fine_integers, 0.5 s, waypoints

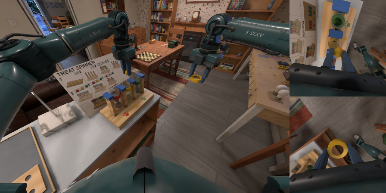R 527 -256 1096, 0 0 -100, -85 -53 0, 52. L 571 92 1103, 1 -3 -100, -64 -77 2, 23. Base. Camera 113 0 1347, 74 0 -67, 0 -100 0
52652,-25607,109606,-27468,15236,27,5230,57081,9206,110289,29366,-10528,235,2320,0,0,0

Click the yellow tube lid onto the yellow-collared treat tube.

52643,-25595,109618,-27466,15235,28,4237,56564,11253,107262,29537,-10077,248,0,2,-13,-3
